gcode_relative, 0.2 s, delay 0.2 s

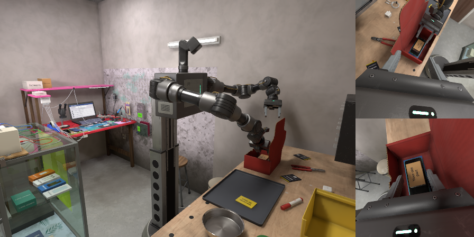R 548 148 95, 7 70 -71, 100 -9 0, 61. L 540 348 286, 20 -68 -70, -96 -29 0, 70. Base. Camera 824 -1093 571, -58 78 -23, 80 60 0

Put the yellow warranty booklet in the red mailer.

T1 G91 G1 X0.5 Y-18.1 Z3.8 A0.0 B0.0 C-8.0 S61.4
